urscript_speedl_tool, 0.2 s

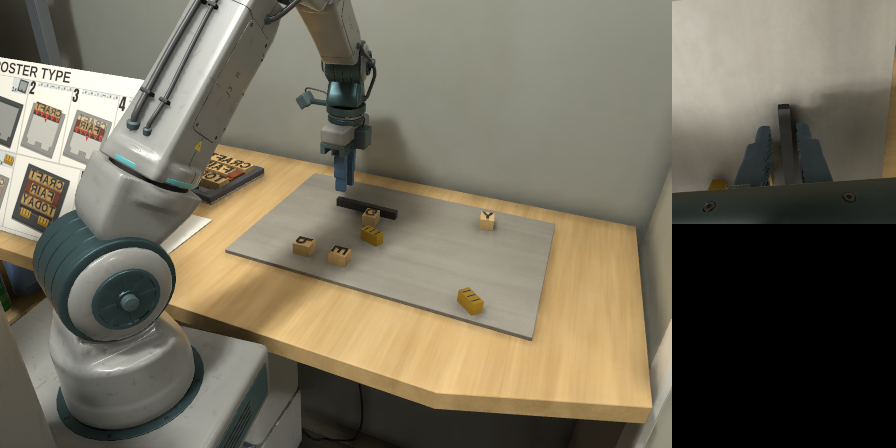R 23 441 907, 1 100 -1, 44 0 90, 21. Base. Camera 503, 1 51 86, 100 -2 0

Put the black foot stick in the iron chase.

speedl(in_tool([0.003, 0.005, 0.051, 0.00, 0.00, 0.00]), a=5)
rq_move(206)
set_base([0.000, 0.000, 0.00])
